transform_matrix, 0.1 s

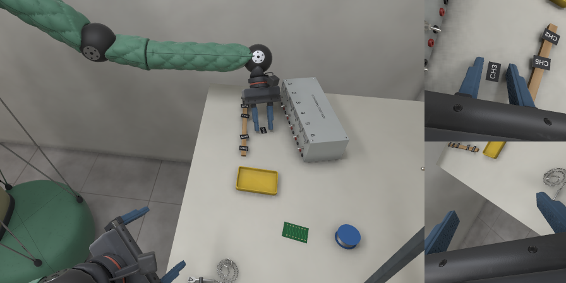R 734 -462 165, 47 67 -58, 55 -73 -40, 110. L 1014 -37 16, 7 -68 -73, -100 -9 -1, 33. Camera 818 -723 726, 3 66 -75, 100 -5 0
right matrix: 0.692 0.551 0.467 0.734 0.131 -0.732 0.669 -0.462 0.710 -0.402 -0.578 0.165; gripper: 0.110
left matrix: 0.062 -0.996 0.065 1.014 -0.728 -0.090 -0.680 -0.037 0.683 -0.005 -0.730 0.016; gripper: 0.033

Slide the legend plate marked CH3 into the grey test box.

right matrix: 0.691 0.551 0.468 0.734 0.131 -0.732 0.668 -0.462 0.710 -0.401 -0.578 0.165
left matrix: 0.063 -0.996 0.065 1.014 -0.728 -0.090 -0.679 -0.037 0.682 -0.005 -0.731 0.015; gripper: 0.027
